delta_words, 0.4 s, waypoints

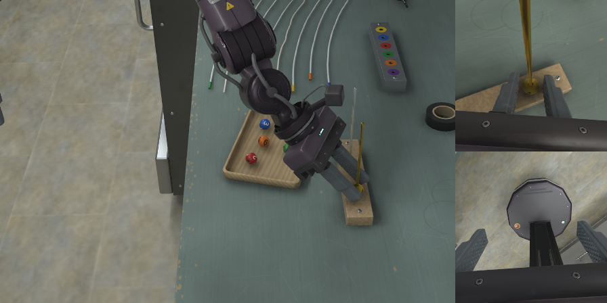R -336 507 663, 0 100 0, -66 0 -75, 110. L 165 777 862, 66 71 -25, -42 8 -90, 29. Camera 817, -3 63 78, 100 4 0

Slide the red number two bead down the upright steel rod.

R right 0 tipaway 0 L left 56 up 34 away 28 tipaway 9 cw 22 tipleft 12
